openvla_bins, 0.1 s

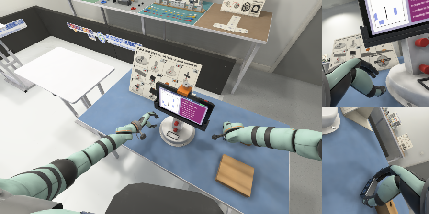R 347 143 784, 21 64 74, 22 -77 60, 52, tips 13 7 104, 18 71 105, 4 72 105. L -27 80 813, 68 27 68, -15 96 -23, 32, tips 13 -17 104, 17 -62 105, 3 -61 105. Base. Camera 732, -1 -62 -79

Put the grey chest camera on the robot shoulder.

128 124 123 128 128 128 109 129 133 125 128 124 127 128 126 128 128 128 128 128 128 128 103 128 128 128 128 128 128 128 128 128 128 128 128
